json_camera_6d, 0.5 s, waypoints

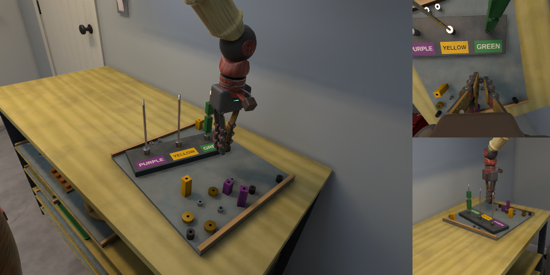R 49 20 702, -8 83 55, 87 -22 44, 11. Base. Camera 496, 8 -83 -54
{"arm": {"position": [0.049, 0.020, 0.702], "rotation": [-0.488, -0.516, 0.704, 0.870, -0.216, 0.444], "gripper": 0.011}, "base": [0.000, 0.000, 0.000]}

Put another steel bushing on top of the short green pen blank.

{"arm": {"position": [0.032, -0.143, 0.701], "rotation": [-0.481, -0.512, 0.711, 0.873, -0.208, 0.441], "gripper": 0.008}, "base": [0.000, 0.000, 0.000]}
